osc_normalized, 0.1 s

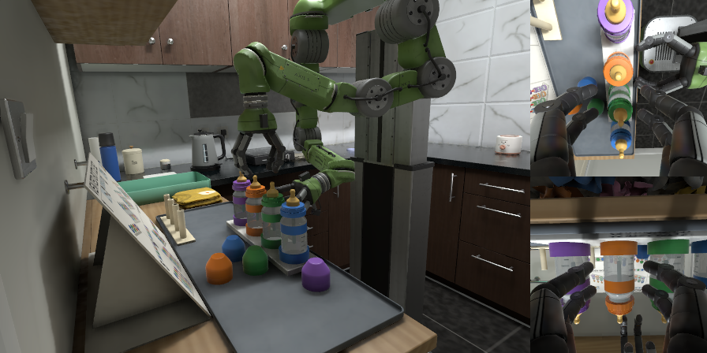R 393 46 77, 96 -1 -28, 1 100 0, 64, tips 19 -40 147, 18 40 147, -18 41 146, -18 -41 147. L 450 76 203, 0 0 -100, -100 6 0, 55, tips 19 36 147, 18 -36 146, -18 -36 147, -18 36 147. Base. Camera 804 759 354, -46 -86 -22, -87 48 -5

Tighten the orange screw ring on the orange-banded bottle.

[0.001, 0.000, 0.003, 0.000, 0.000, 0.000, -0.02, 0.000, 0.000, 0.000, 0.000, 0.000, 0.000, 0.000, 0.000, 0.000, 0.000, 0.000, 0.000, 0.004, -0.026, 0.003, 0.007, 0.005, 0.334, 0.12, 0.000, 0.000, 0.000, 0.000, 0.000, 0.000, 0.000, 0.000, 0.000, 0.000, 0.000, 0.000, 0.000, 0.000, 0.000]
